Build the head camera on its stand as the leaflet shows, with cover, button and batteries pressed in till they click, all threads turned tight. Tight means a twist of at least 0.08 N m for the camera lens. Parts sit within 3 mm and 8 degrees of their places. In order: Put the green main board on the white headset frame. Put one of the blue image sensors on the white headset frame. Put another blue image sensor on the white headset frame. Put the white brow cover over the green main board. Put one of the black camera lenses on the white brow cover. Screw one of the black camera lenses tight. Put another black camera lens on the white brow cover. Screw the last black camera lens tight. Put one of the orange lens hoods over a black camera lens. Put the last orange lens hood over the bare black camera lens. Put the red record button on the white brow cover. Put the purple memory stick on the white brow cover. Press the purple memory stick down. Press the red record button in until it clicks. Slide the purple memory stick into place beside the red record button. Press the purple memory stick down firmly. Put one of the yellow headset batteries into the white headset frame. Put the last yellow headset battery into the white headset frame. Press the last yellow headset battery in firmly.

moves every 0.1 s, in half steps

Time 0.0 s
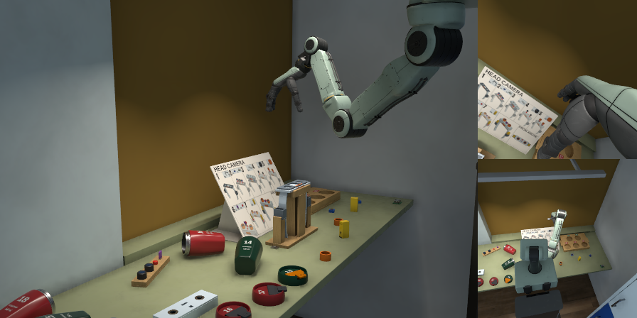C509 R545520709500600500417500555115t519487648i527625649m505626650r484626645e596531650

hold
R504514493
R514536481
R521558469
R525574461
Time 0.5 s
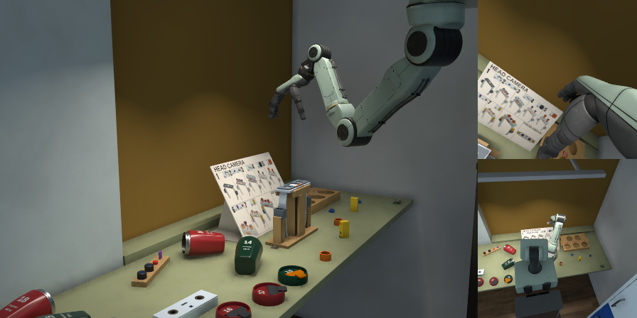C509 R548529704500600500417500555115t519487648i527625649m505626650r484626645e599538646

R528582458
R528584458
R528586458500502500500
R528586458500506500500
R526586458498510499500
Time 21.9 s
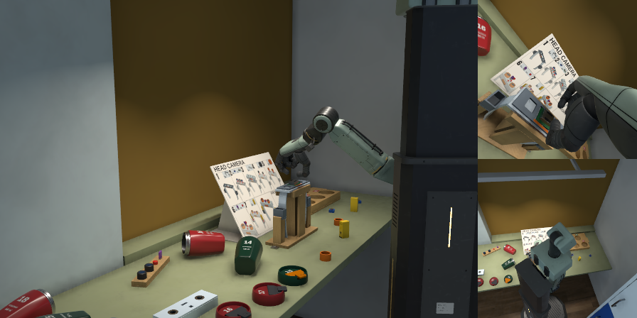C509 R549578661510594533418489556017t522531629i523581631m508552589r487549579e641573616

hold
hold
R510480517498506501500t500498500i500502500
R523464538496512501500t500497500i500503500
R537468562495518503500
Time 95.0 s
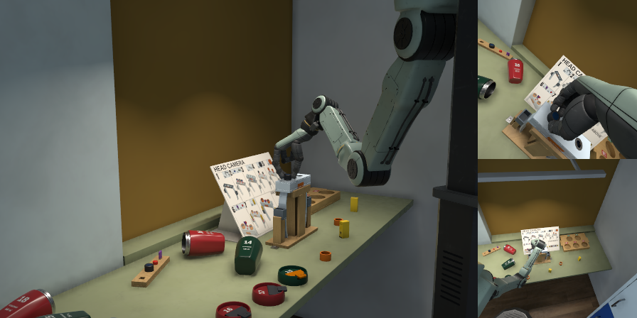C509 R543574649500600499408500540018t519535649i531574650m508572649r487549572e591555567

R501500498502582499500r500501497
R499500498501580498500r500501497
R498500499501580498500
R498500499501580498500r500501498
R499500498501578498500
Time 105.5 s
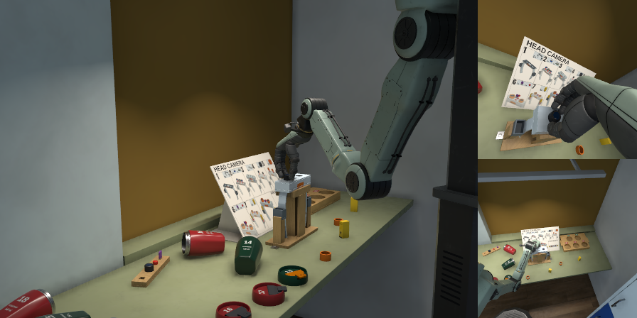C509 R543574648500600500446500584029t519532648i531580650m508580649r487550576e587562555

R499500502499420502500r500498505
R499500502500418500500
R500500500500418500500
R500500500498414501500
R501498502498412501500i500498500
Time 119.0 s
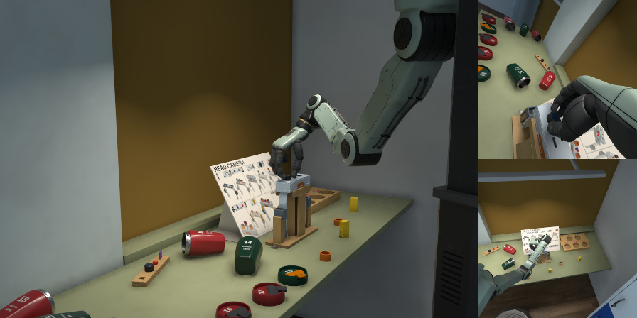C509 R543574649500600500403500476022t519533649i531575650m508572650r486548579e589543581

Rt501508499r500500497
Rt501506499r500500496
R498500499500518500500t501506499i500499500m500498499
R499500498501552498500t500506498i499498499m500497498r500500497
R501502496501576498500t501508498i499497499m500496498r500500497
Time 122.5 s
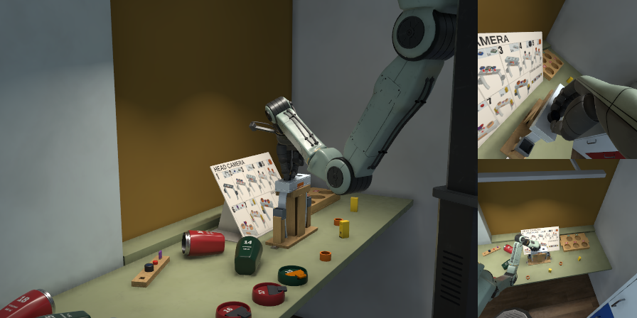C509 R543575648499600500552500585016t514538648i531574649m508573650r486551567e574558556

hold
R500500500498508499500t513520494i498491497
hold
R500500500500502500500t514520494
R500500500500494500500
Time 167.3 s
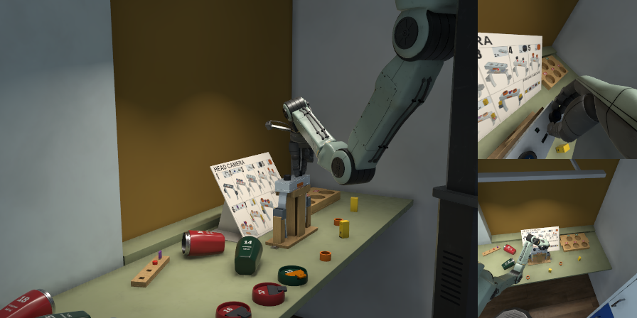C509 R555575667500600500536500593030t519531649i530580650m508580650r487552567e579553566

R502500501500420500500i500499500
R502500501499422502500r500500501
R501500502499422502500t500503500m500498500r500496512
R501500502501422502500t500506500i500496500m500495500r500496512
R502500501501422502500i500496500m500495500
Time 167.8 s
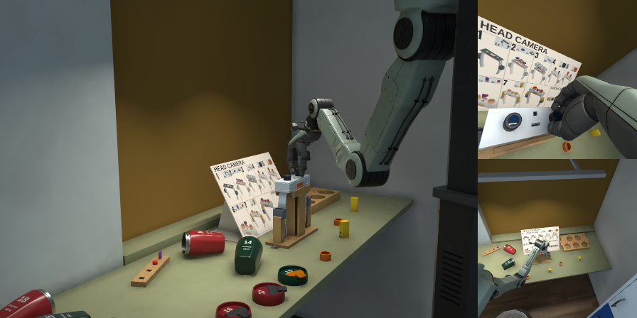C509 R555575667500600500457500590023t520535649i531577650m508577650r487548579e589555566

R502498501500434500500t500505500i500495500m500495500
R502500501500464500500t500500499i500495500m500500499
R502500501499490502500t500500499i500495500m500501499
Rt500505499i500500499m500497499
Rt500510498i500499499m500494499r500501498
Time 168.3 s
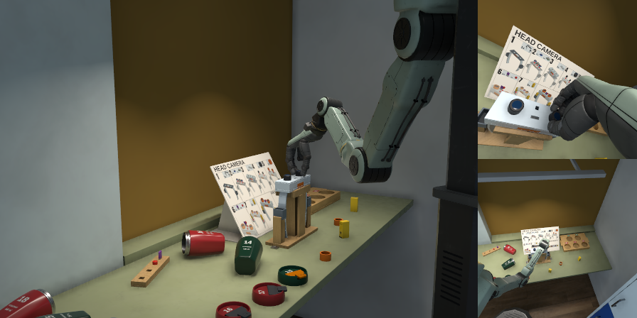C509 R555575667500600500437500578020t520536649i531574650m509576650r487548579e593553570

Rm500495499r500500496
R500500500500512500500t500511497i499496499m499494498
R500500500500540500500t500512497r500500497
R500500500500564500500t501512497i499496499r500500497
R501502498501574498500t501513497i499495499m500493498r500500497
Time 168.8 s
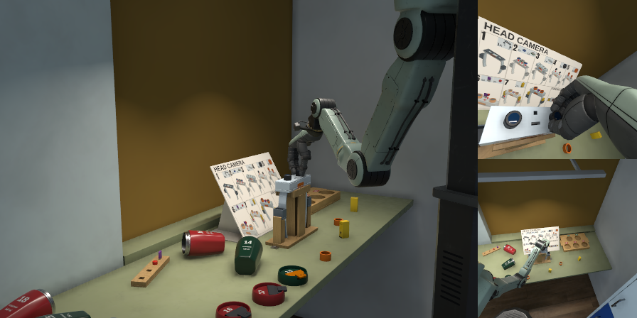C509 R555575668499600500467500595019t519537649i531574650m508576650r487549574e590555567

R501502498501576498500t502514496i499494498m500492497r500501497
R500502500501564498500t502514496m500491497r500501497
R500502500501534498500r500501497
Rt501513497m499492497r500501497
Rt501510498i499496499m499493498
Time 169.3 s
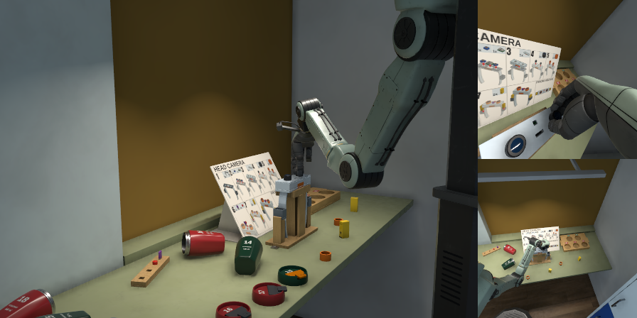C509 R555575668500600501504499600018t519538649i531574650m508576650r487550569e585556564

Rt501511497m500492497r500501498
R502502499498514499500t502516495i499493498m500490496r500501499
R502502499498544499500t503520494i499491497m499488495
R501502498500564500500
R501502498500550500500
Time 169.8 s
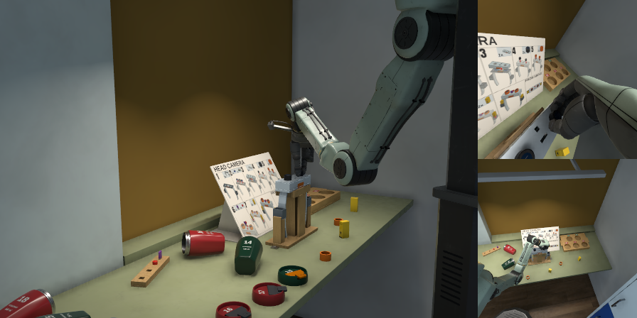C509 R555575667500600500531500595017t519538649i531573649m508576650r487551568e581554565

hold
R502502499
hold
R502502499500504500500t505520494m500487495
R502502499500524500500
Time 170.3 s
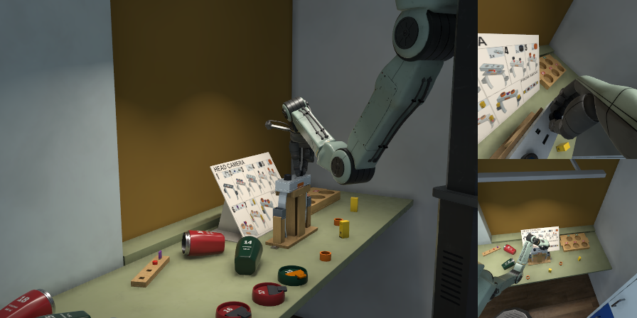C509 R555575667499600500542500591017t518538648i531573649m508576650r487551568e579553566

R501502498500546500500t505521493i498491497
R501504498501538498500
R501504498499518498500t506521493m499486494
Rt508521494
hold
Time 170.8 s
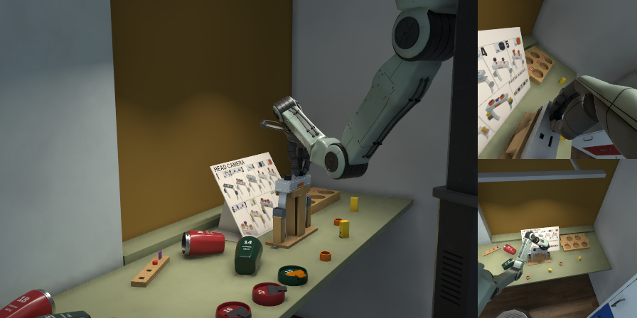C509 R555575668500600500560500580017t516539648i531572649m509577650r487551568e575550569

R503502497500500500500
R503502497500492500500t510521493
R502502499500480500500t508518495i498493498m499487495
R502502499500484500500t503508498i499497499m499495498
R502500499500494500500t498500500i500499500m500501500
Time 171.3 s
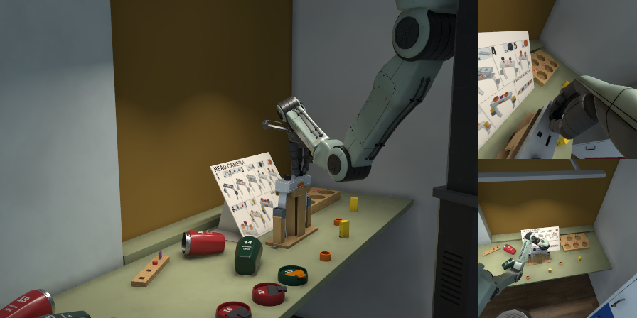C509 R555575667500600501552500585018t518538649i531573650m509577650r487551568e577552567

Rt498500500i500500499
Rt498499500m500501500
Ri500501500m500501500
Rt499498500i500502500m500502500
Rt499493499i499506500m500506499r500499502
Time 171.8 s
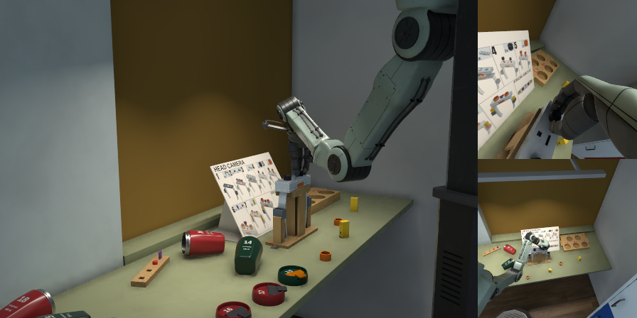C509 R555575667500600500552500585023t517536649i532576649m509580650r487551568e577552567

Rt501491499i499508500m500504499r500499506
Rt502492500i499507501m500502500r500497508
Rt502498500i500502500r500498508
Rt502502500i500499500m499499500r500499505
Rr500500503
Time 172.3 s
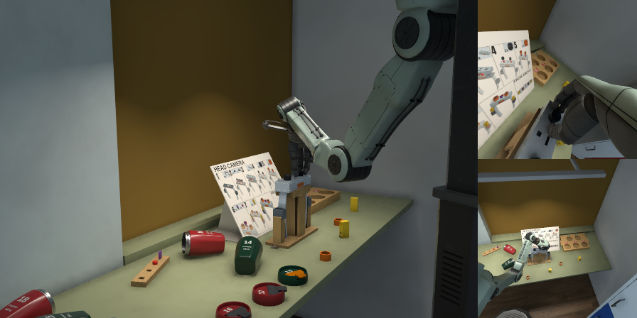C509 R555575667500600500552500585034t519530648i531582650m508583650r487548578e577552567

Rt501501501r500500502
hold
R500496500
R500494500
R500488500
R500484500
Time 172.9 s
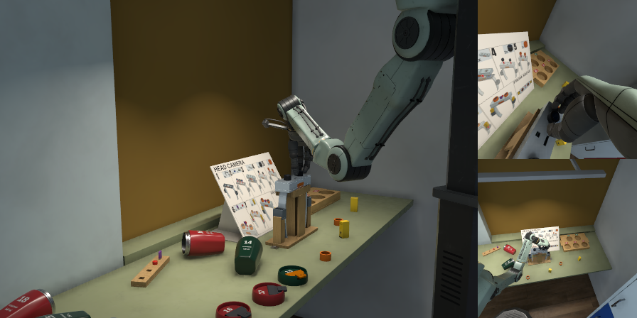C509 R555573667500600500552500585033t520530649i531582650m508582650r487548580e577551568

R500480500
R501478498t500499500i500501500m500501500
R498466491t500496500i500505500m500504500
R496456478t500492500i500508500m500508500
R498472448t500493500i500507500m500507500
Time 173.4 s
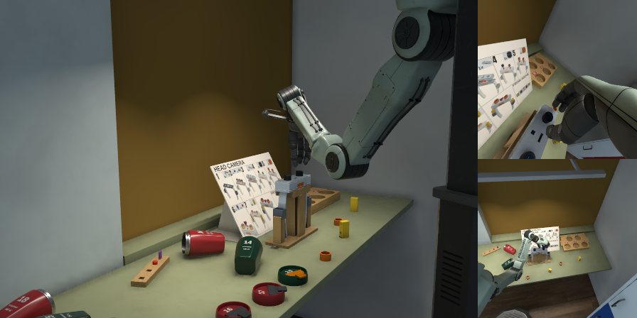C509 R555564664500600501552499585045t519524649i531589650m508589650r487548580e576550569

R502502418498500499500
R509524403
R515536402
R521544404
R524548407
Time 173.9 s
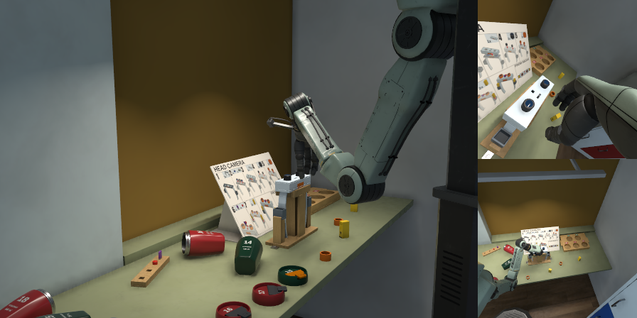C509 R558572638500600501552499586050t519522649i531591650m508591650r487548580e581563550

R523552409498506499500
R522556413498512499500
R523560417498514499500
R524566422498516499500
R522574429498516499500
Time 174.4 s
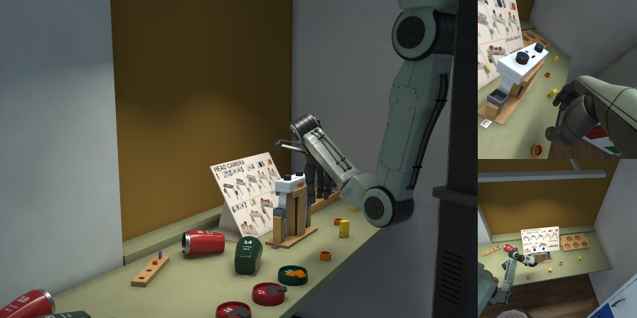C509 R564587617500600501560500580050t519522649i531591650m508591650r487548580e592571528

R520580437498518499500
R515586446498518499500
R512590456500516500500
R511588470500514500500
R507580481498512499500
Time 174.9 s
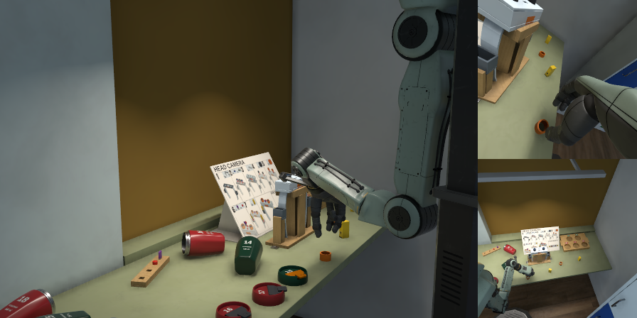C509 R569612603500600500573500568050t519522649i531591650m508591650r487548580e601573514

R502566492
R501552496500504500500
R501530498
R500510500
hold
hold
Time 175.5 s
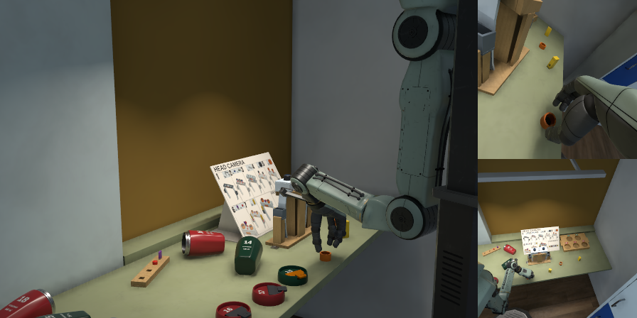C509 R569622602500600500575500566050t519522649i531591650m508591650r487548580e602573512

R501506498499500502500
R501516498
R501522498
R500522500
R500520500
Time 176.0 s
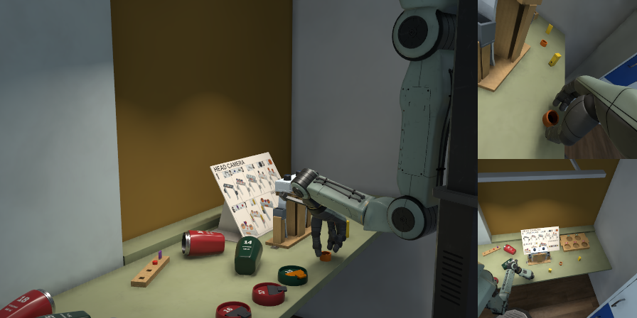C509 R569626602500600500575500566050t519522649i531591650m508591650r487548580e603574512

R500516500t500505500i500499500m500498500
R500512500t500508500i500496500m500495500
R500508500m500495500
R500506500t500505500i500496500m500495500
Rt500505500i500496500m500495500
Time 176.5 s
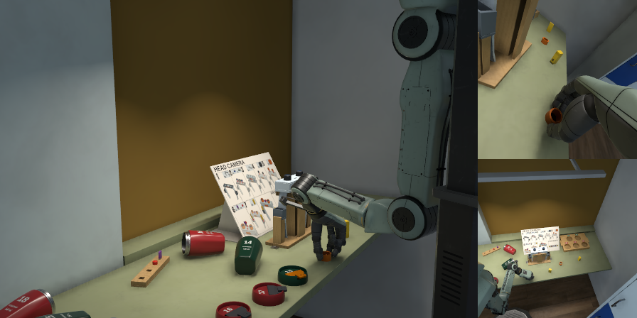C509 R569629602500600500575500566037t519530649i531587650m508585650r487548580e603574512

Rt500505500i500496500m500495500
Rt500505500i500496500m500495500
Rt500502500i500496500m500495500
R500498500t500503499i499500500m500499499
R500496500t501508498i499498500m500498499r500500498
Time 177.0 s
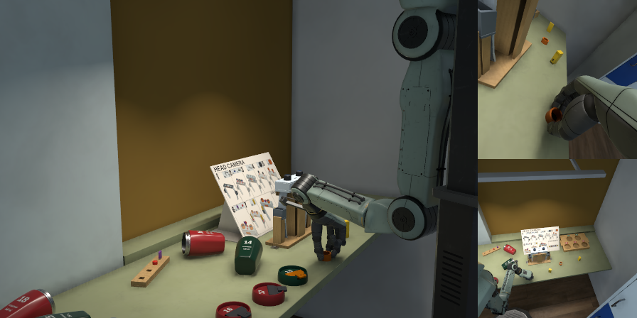C509 R569629602500600500575500566030t519533649i531582650m508580650r487548580e603574512

R500492500t501513496i499496499m500496498r500500496
R500484500t501513497i500494499m500494498
R500476500i500493498m500493498r500500496
R500470500r500500497
R500470500r500500497
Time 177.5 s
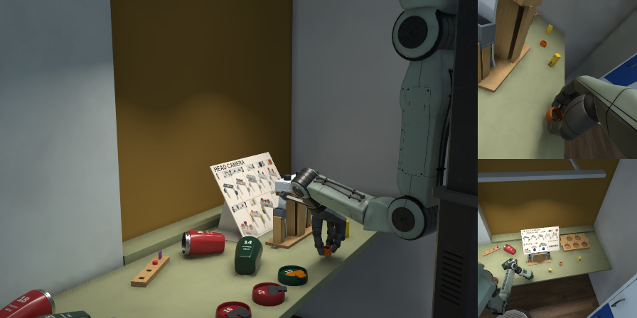C509 R569624602500600500575500566027t520535649i531582650m508580650r487548574e603574512

R500482500r500501497
R500494500
Ri499495499r500501497
hold
R500496500r500501498
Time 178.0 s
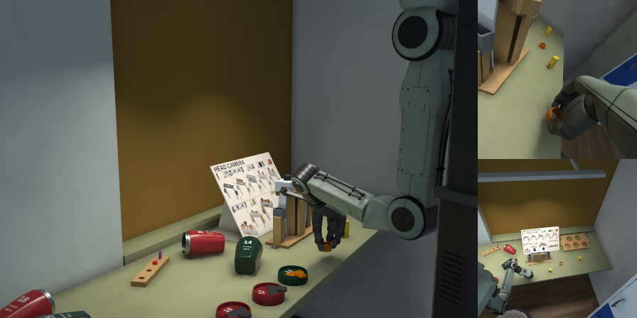C509 R569622602500600500575500566027t520535649i531582650m508580650r487550569e603574512

R498470499500496500500
R496442499500492500500r500502498
R492418498499488502500
R487404501500486500500
R480402511500482500500
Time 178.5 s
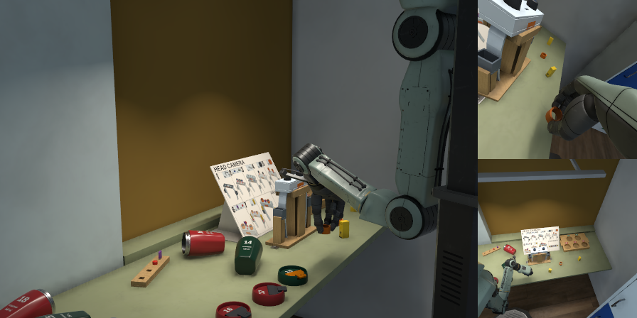C509 R567607602499600500570501571027t520535649i531582650m508580650r487552567e602573513

R477406525500480500500
R472412542500482500500
R468420553500482500500
R465430565500480500500
R463438573500480500500
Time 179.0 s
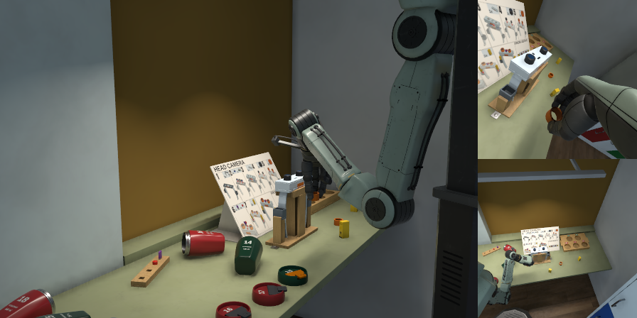C509 R559581614499600500554500584027t520535649i531582650m508580650r487552567e590571528

R459444578502480501500
R459450580502480501500
R460454582502482501500
R460460582502482501500
R464468577502484501500
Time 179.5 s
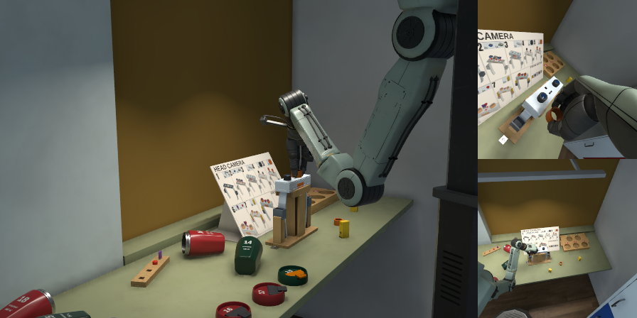C509 R548568636499600500538500592027t520535649i531582650m508580650r487552567e579562549

R467480567501488502500
R476500547501492502500
R486516527502496501500
R493516509
hold
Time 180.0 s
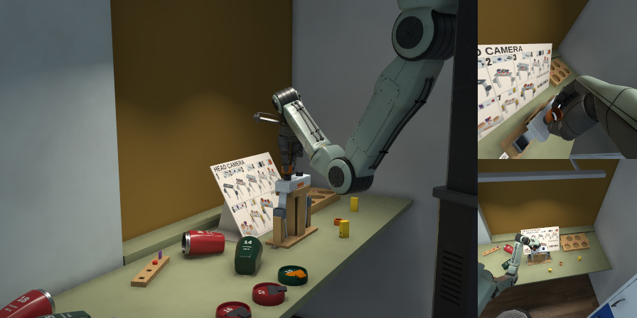C509 R542567647499600500532500595027t520535649i531582650m508580650r487552567e575558556

R500502500
hold
R502502501
R502506501
R501508502499500502500
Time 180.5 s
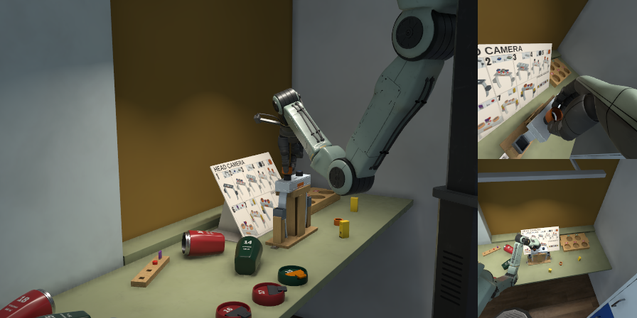C509 R543568648499600501532500595027t520535649i531582650m508580650r487552567e576558556

R501508502
R502506501t500512497
R500506500
R500506500
hold
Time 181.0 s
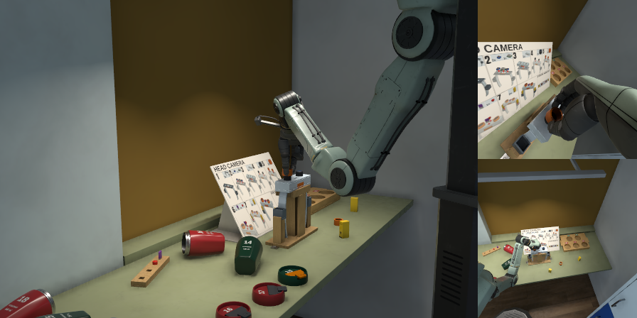C509 R543570648498600500532500595027t519535649i531582650m508580650r487552567e576559555

R500504500
hold
hold
hold
R500506500
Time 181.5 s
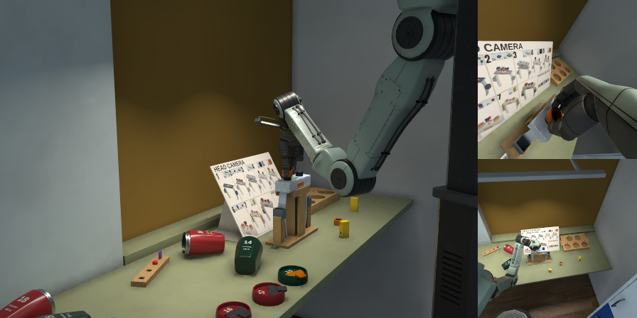C509 R543571648498600500532500595027t519535649i531582650m508580650r487552567e577559555

R500512500
R501514498
R501512498
R500510500
R500508500
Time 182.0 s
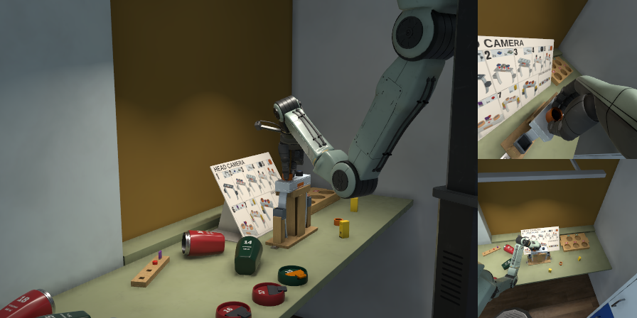C509 R543574648498600500532500595027t519535649i531582650m508580650r487552567e577560554

hold
R500502500
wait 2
Rt500509498i500496499m500495498
Rt500503500i500499500m500498500
Rt500499500i500501500m500501500
hold
Ri500501500m500501500
Rt500499500i500501500m500501500
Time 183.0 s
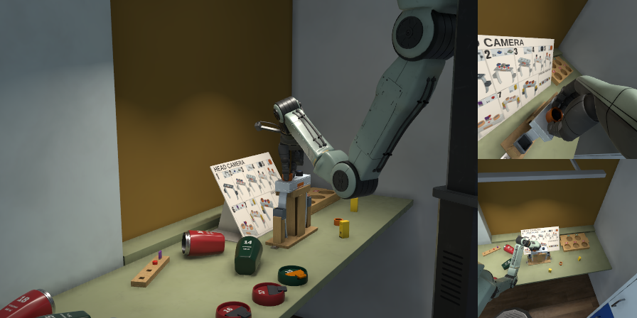C509 R543574648498600500532500595031t519533649i531584650m508582650r487552567e577560554

Rt500497500i500503500m500503500
Rt500491500i500507500m500507500r500499504
Rr500498506
Rt500495500i500503500m500503500r500499506
Rt500499500i500499500r500499506
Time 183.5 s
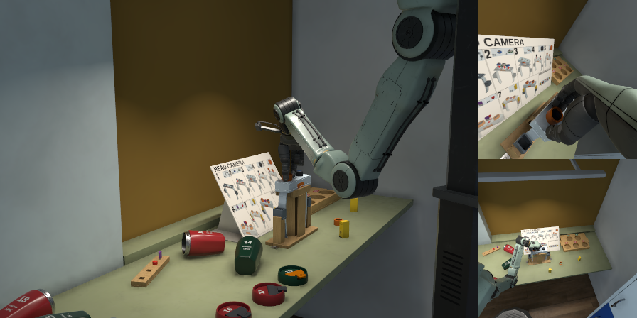C509 R543575648498600500532500595046t519524649i531590650m508588650r487550574e578560554

Ri500498500r500499506
Ri500498500r500499505
Rr500499503
R500498500
R500496500
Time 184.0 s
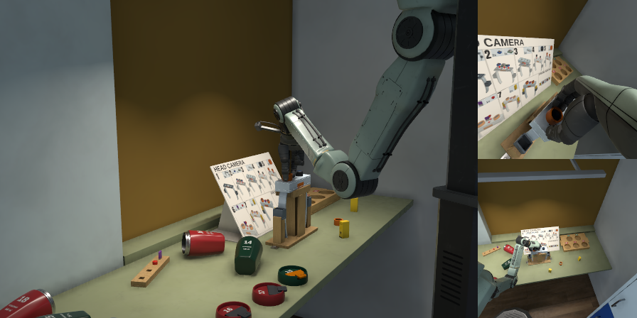C509 R543574648498600500532500595045t519524649i531588650m508588650r487548580e577560554

R500492500
R500486500
R500478500
R500472500
R500468500
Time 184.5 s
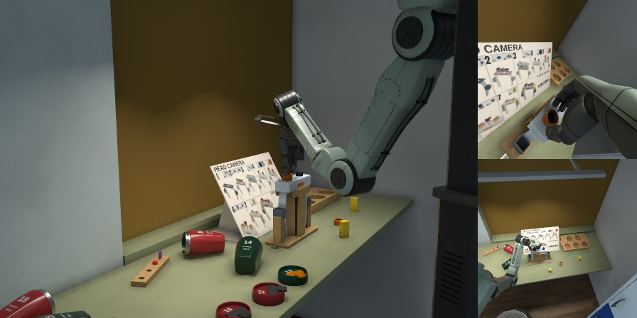C509 R543569648498600500532500595045t519524649i531588650m508588650r487548580e576559555

R500458500
R500448500
R500442500
R500442500
R500456500
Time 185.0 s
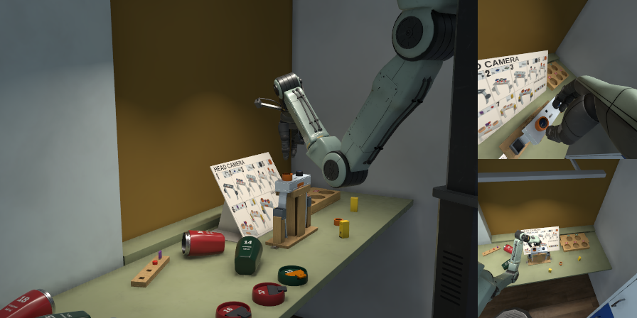C509 R543554648498600501532500595045t519524649i531588650m508588650r487548580e573554561

R500470500
R500486500
hold
hold
hold
B504500494
